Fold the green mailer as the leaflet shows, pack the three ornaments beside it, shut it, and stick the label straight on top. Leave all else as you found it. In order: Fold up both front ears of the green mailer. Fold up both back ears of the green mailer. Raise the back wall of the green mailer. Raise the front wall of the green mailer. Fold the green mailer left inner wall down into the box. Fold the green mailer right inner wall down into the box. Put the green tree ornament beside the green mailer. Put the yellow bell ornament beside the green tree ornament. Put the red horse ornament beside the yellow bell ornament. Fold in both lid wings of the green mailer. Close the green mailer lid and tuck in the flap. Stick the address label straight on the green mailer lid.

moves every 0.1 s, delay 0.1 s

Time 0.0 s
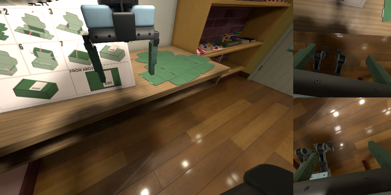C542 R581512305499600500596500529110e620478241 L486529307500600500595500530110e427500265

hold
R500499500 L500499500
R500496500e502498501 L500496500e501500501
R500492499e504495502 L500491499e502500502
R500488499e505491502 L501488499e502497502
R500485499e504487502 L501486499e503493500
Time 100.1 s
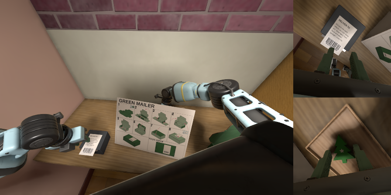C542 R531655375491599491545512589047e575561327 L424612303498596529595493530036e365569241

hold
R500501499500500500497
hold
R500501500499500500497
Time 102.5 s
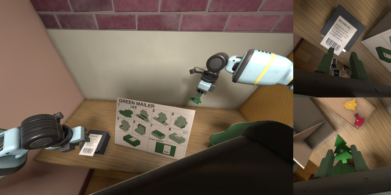C542 R571593351490600498564508577037e627536294 L424612303498596529595492530036e365569240

R535481445505514499500
R536484445505515500500e518545441
R538490446505515500500e512546438
R540498448505515501500e506538428 Le500499501
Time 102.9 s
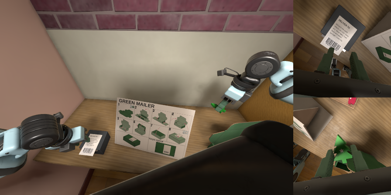C542 R586584327492599508579502562037e639552268 L424612303498596529595492530036e365569240

R543507450505515502500e500523415
R543518454505514503500e492510405
R539530459505512503500e481508408
R528543470503509501500e476514433
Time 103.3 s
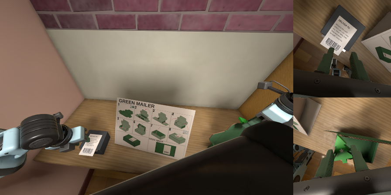C542 R604587306491598518590500543037e639564232 L424612303498596529595493530036e365568240

R511557486499505499500e483514465
R498564499497502499500e494504489
R492566505496501499500e507484507
R491561504496501499500e513476518
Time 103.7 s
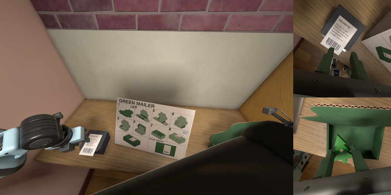C542 R610610298493598520594500535037e632568213 L424612303498596529595493530036e365568240

R492549503497500499500e511487520
R495532503498500499500e506499516
R498514502
hold
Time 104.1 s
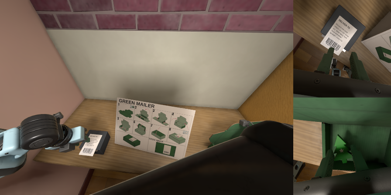C542 R607632299494599515594500535037e636563220 L424612303498596529595493530036e365568240

hold
hold
R499515501499500500500
R499532502497500499500e504506515
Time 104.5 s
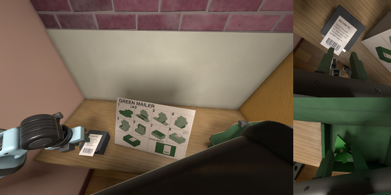C542 R607633299495599515594500534037e636563220 L424612303498596529595493530036e365568240

R500540503497500499500e504508520
R500540503497500499500e503510520
R500533501
R500523500
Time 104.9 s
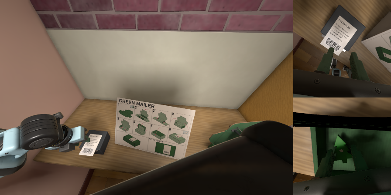C542 R607649300496599510594500534037e638566228 L424612303498596529595493530036e365568240

R500511499
R500503500
hold
hold
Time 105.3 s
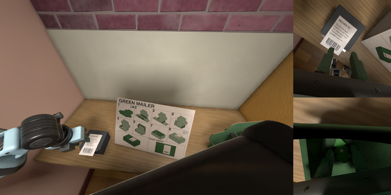C542 R607655300496599510594500534037e638568231 L424612303498596529595493530036e365568240

R500500500500500500510
hold
hold
hold
R500497500
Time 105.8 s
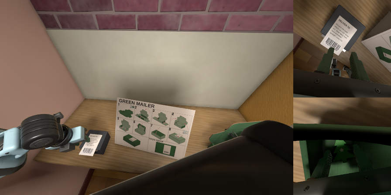C542 R607655300496599510594500534047e638567231 L424612303498596529595493530036e365568240

R500483499501500500500
R500467498503500501500e497493480
R501450496504500502500e495489470
R502438495505500502500e493487467
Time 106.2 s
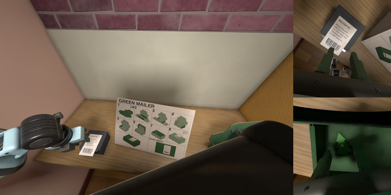C542 R607645299495599513594500534047e638565227 L424612303498596529595493530036e365568240

R505433495505500501500e492488469
R509432494504500501500e491490473
R510432494503500501500e493491479
R508433496503499501500e496491490
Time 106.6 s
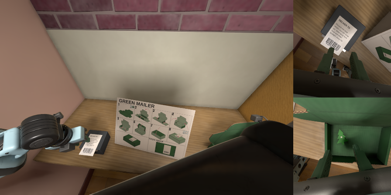C542 R610615297493598520594500534047e634560213 L424612303498596529595493530036e365568240

R499436506501498501500e507490512
R486443517499497500500e516487539
R471457532497495498500e523482565
R461473542495493498500e520479584
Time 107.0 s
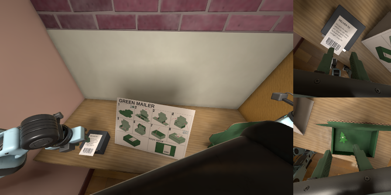C542 R607589302492598521593500537047e637556218 L424612303498596529595493530036e365568241

R457485550494492498500e511479594
R458495553494492498500e499482593
R462504556496492499500
R466511558498493500500
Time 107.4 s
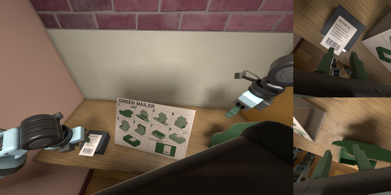C542 R589583323493599511588501548047e642547256 L424612303498596529595493530036e365568240

R468515559498493500500
R469518559498493500500
R470521559499493499500e468498557
R471525557499493499500
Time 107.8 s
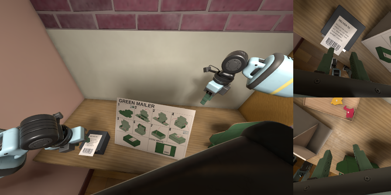C542 R575591349492600506582503557047e632544286 L424612303498596529595493530036e365568240

R472532552499493500500
R474544545499494500500
R478553535500495500500
R481560526501496500500
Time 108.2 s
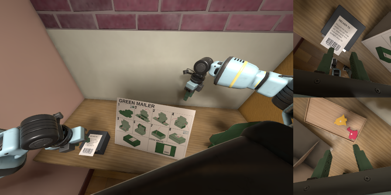C542 R563607370493600502576504565047e616547307 L424612303498596529595493530036e365568240

R483565519501497500500e474522517
R486565515501497500500e474523515
R489555511e477522511
R492543508501498500500e482519507
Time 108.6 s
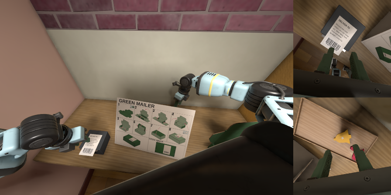C542 R555634378493600502573504568047e604557316 L424612303498596529595493530036e365568240

R497523505
hold
R501500501
hold
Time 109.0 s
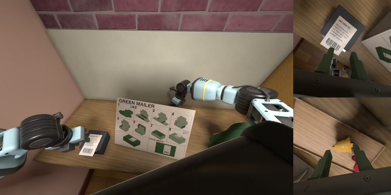C542 R554642379493600503572503569047e598562318 L424612303498596529595493530036e365568240

R500501500500500500526
R501506498
R502511497501500499500
R502513497
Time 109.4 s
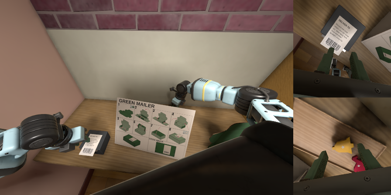C542 R554644379493600503572503569072e598562318 L424612303498596529595493530036e365568240

R501513496501500499500
R501514496501500499500
R501515497501500499500
R501518499
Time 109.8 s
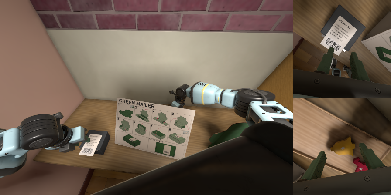C542 R555650378495600504572501569073e598565317 L424612303498596529595493530036e365568240

R501519499
R500512500
hold
hold
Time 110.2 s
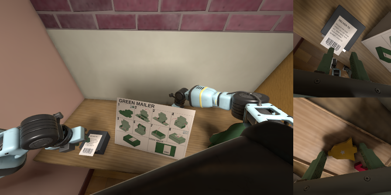C542 R555656377495600505572500569073e597568317 L424612303498596529595493530036e365568240

R500501500
R500501500500500500497
hold
R500501500500500500497
hold
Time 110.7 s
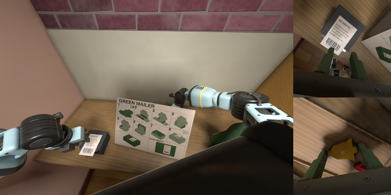C542 R555656377496600505572500569070e597568317 L424612303498596529595493530036e365568240

R500501500500500500497
hold
R500501500500500500497
hold
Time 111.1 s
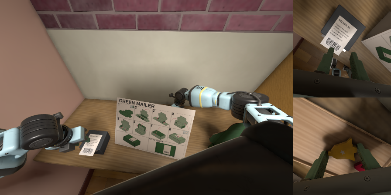C542 R555656377496600505572500569064e597568317 L424612303498596529595493530036e365568240

R500501500500500500497
hold
R500501500500500500497
hold
R500499500
R500485500
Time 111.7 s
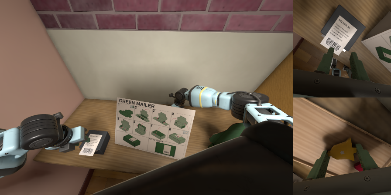C542 R555656377496600505572500569058e597568317 L424612303498596529595493530036e365568240

R501468500e511482499
R504449498e518473496
R506439495500500500500e522471493
R510434491e524472489
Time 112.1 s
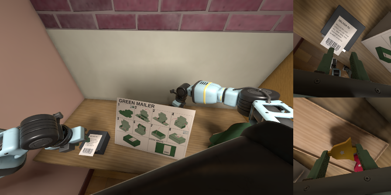C542 R556643377495600505572500569058e601561316 L424612303498596529595493530036e365568240

R514435487500499500500e525474485
R517435484e526475482
R520439478499499500500
R523446469500499500500
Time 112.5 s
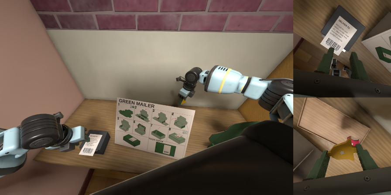C542 R561615372495600506572499570058e612550310 L424612303498596529595493530036e365568240

R527452460500498501500
R530463451500498501500
R531472446501498501500
R531479443501498502500
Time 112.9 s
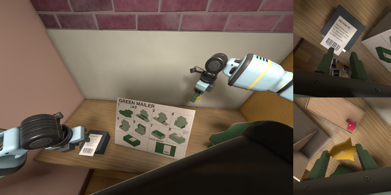C542 R572594355494600507570500571058e627545295 L424612303498596529595493530036e365568240

R531481442501498502500
R533483442501498501500
R534486442501498502500e518510430
R538494445501498503500e511515425
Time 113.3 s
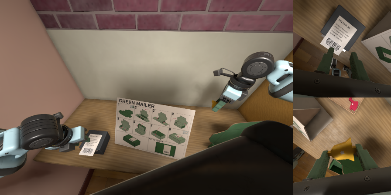C542 R585585330491599509568499573058e639545268 L424612303498596529595493530036e365568240

R542502449502498504500e503517419
R547510454503498504500e494518416
R547518458503498505500e485519423
R542532467502498504500e482518437
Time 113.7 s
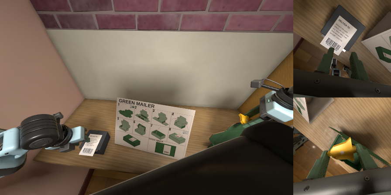C542 R603585308485598513566499575058e641552233 L424612303498596529595493530036e365568240

R535545477e483515455
R523557489e489512476
R513564499499499498500e496509494
R507566505498499497500e501509506
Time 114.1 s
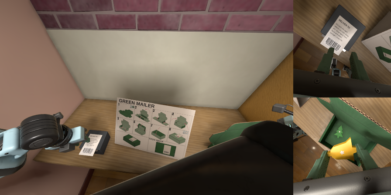C542 R618604297481597515564501576058e634559213 L424612303498596529595493530036e365568240

R505566506498500497500e503511513
R503561505498501497500e504510514
R502555503498500497500e504510516
R501551501498500497500e503510515
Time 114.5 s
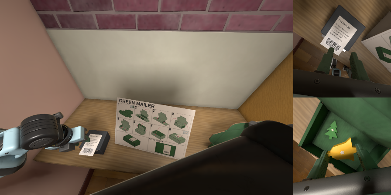C542 R620633299485598512564500577058e635564217 L424612303498596529595493530036e365568240

R500546501499500497500e502511515
R500535500499500498500e501510513
R500524500e500508508
R501513500
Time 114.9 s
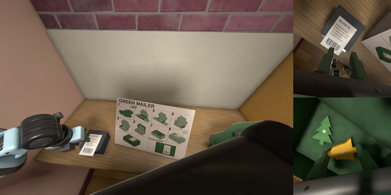C542 R621653299489599509564500577058e636568224 L424612303498596529595493530036e365568240

hold
hold
hold
R500500500500500500509
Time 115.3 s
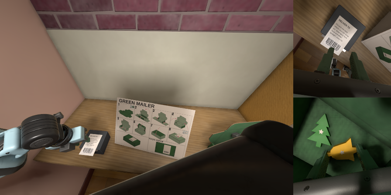C542 R621656299489599509564500577058e636569225 L424612303498596529595493530036e365568241

hold
hold
hold
R500492500
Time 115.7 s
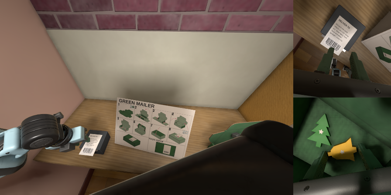C542 R621656299489599509564500577067e636569225 L424612303498596529595493530036e365568241

R500477500
R499460499501500501500e499488485
R499445499502500502500e497488481
R499436498502500503500e496487481
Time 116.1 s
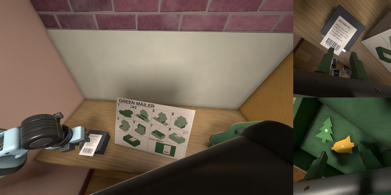C542 R621643299488599510564500577067e636566221 L424612303498596529595493530036e365568240

R497433497502500503500e496488483
R496434495502500503500e496489486
R495433495502500503500e498490489
R490435498e502492499
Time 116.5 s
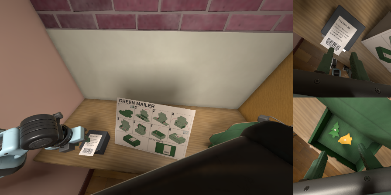C542 R620614297484598514564499577067e634560214 L424612303498596529595493530036e365568240

R483437504501499502500e506490513
R473447516500497501500e513487531
R462462528498495498500e519484553
R455475538497494497500e518482571
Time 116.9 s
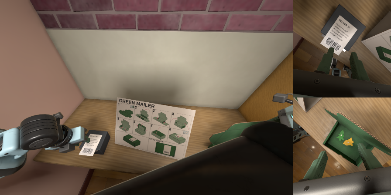C542 R610589302482597515562499578067e637556219 L424612303498596529595493530036e365569241

R453484544497493496500e512481580
R457494549497493496500e503482582
R464503554498493497500e495487577
R470511557499493498500
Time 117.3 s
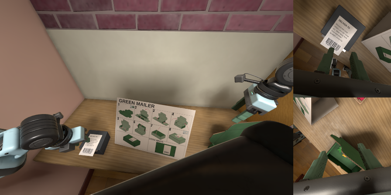C542 R591584322487599508553500585067e642548252 L424612303498596529595493530036e365568240

R475516560500493499500
R478521560500492499500
R479524560500492499500
R480531556500493499500
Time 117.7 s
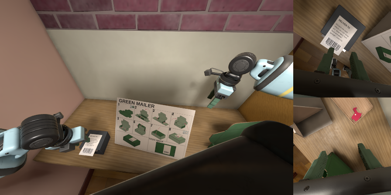C542 R580591347489599505544501590067e635544281 L424612303498596529595493530036e365568240

R483540550500494499500
R487550540501495499500e475508533
R492559529501496499500
R496563521501496500500
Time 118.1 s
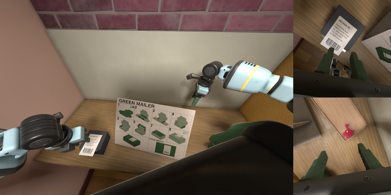C542 R573610367490599503536501593067e623547300 L424612303498596529595493530036e365568240

R498566514501497500500
R500561510501498500500
R501550507501498500500
R501533505e490510506
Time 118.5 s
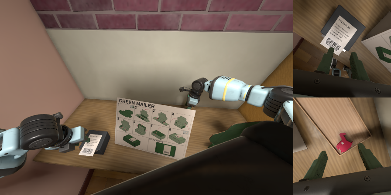C542 R572637372490599502532501595067e614556308 L424612303498596529595493530036e365568240

R501514502
R501502501
hold
hold
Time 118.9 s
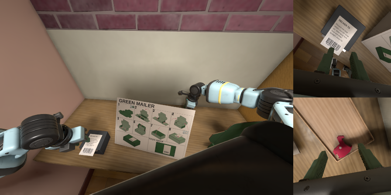C542 R572643374490599503531500595067e612559310 L424612303498596529595493530036e365568240

R498508501500502500471
R495517501500504500500
R493521501500504500500
R494520502500504500500
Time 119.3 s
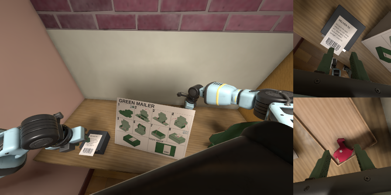C542 R570648374490599503535500594045e610560311 L424612303498596529595493530036e365568240

R496520501500503500500
R498520500
R499512500
R500504500
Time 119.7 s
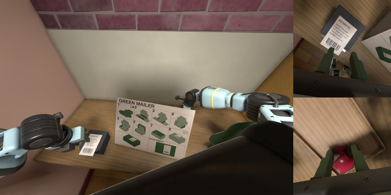C542 R569656374490599504538500593038e606565312 L424612303498596529595493530036e365568240

hold
hold
R500502500500500500497
hold
R500502500500500500497
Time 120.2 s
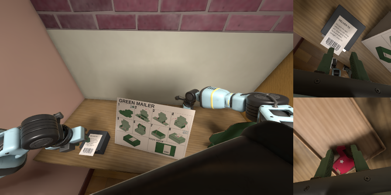C542 R569656375490599504538500593035e606565312 L424612303498596529595493530036e365568241

hold
R500502500500500500497
hold
R500502500500500500497
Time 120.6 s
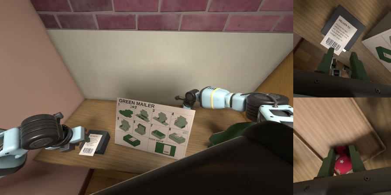C542 R569656375491599504538500593030e606565312 L424612303498596529595493530036e365568241

hold
R500502500500500500497
hold
R500502500500500500497
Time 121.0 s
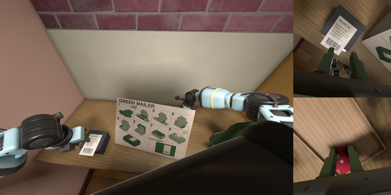C542 R569656375491599504538500593025e606565312 L424612303498596529595493530036e365568241

hold
R500502500500500500497
hold
R500502500500500500497
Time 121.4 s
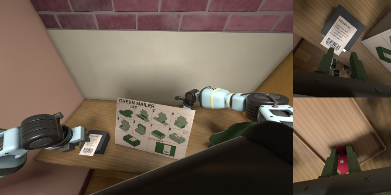C542 R569656375491599504538500593020e606565313 L424612303498596529595493530036e365568241

hold
R501500500
R501487500
R501469500
R502449498500501500500e517475493
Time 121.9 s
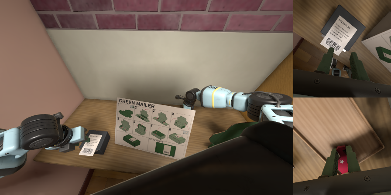C542 R569652374491599504538500592019e607564312 L424612303498596529595493530036e365568240

R504438495500502500500e520471490
R508434492500505500500e522473485
R510433488500507500500e522476482
R512435483500508500500e522479479
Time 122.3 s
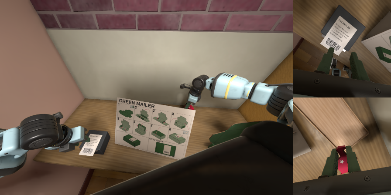C542 R571625372491599505543499590019e615553307 L424612303498596529595493530036e365568240

R514438478499510500500e523482476
R516444468500514501500
R518453457500517501500
R520461449501519501500
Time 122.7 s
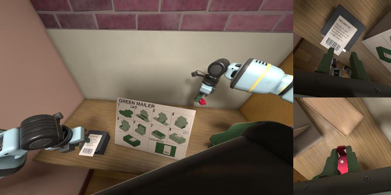C542 R577599359491599507558499581019e626545296 L424612303498596529595493530036e365568240

R521471443500521501500
R521476440500522501500
R522480439501522501500
R526484440501522502500
